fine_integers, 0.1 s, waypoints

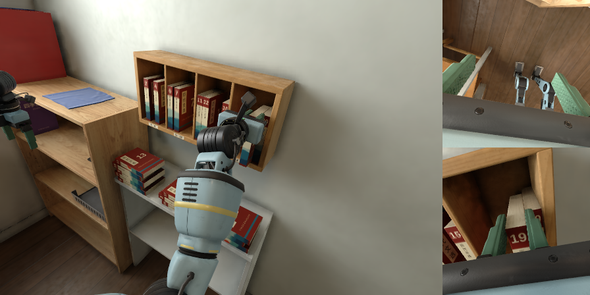R 696 -539 461, 99 -14 -2, -14 -99 0, 26. L 505 249 222, 0 0 -100, 0 -100 0, 110. Base. Camera 128 -628 685, 82 25 -52, 36 -93 12
69620,-53926,46117,21669,-1537,21268,2588,50527,24857,22194,-31412,-1,0,11000,0,0,0

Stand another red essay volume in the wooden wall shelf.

69613,-54113,45959,21541,-1498,21257,3735,50527,24811,22207,-31417,-4,-2,11000,6,22,-2
